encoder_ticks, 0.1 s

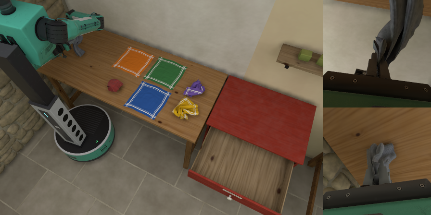R joints 61 4 -95 70 -112 66 -89, 551 105 983, -1 15 -99, -36 -92 -14, 8. L joints -19 -9 0 91 110 -24 57, 503 113 966, 93 -35 -9, 35 94 -1, 4. Torso joints 938. Base. Camera -707 -1181 2385, 48 20 -85, 33 -94 -4
2737,2089,967,2840,769,2803,1031,8,1831,1943,2050,3087,3300,1775,2696,4,938,0,0,2048

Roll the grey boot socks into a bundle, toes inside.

2737,2089,967,2840,769,2803,1031,7,1830,1945,2047,3090,3297,1778,2701,0,938,0,0,2048
